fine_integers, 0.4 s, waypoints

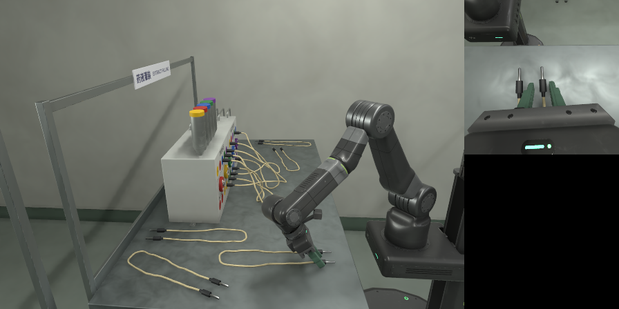R 417 269 17, -57 -6 -82, -10 100 0, 30. Base. Camera 547 1106 686, 14 -92 -36, -99 -13 -5
41657,26925,1658,1204,-25237,390,3023,0,0,0

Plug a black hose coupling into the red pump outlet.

41656,26925,1713,1199,-25276,400,23,-16,0,-4
